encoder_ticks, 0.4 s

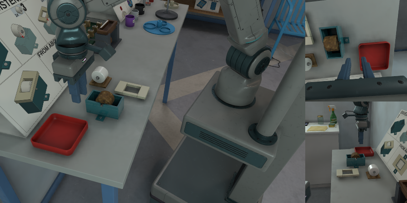R joints -64 31 -14 84 7 67 32, 385 453 108, 0 0 -100, -29 96 0, 25. Torso joints 378. Camera 10 794 515, 33 -68 -65, -86 -50 9
1325,2396,1894,3001,2133,2809,2414,25,378

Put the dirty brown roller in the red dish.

1330,2353,1891,3074,2126,2779,2402,56,378
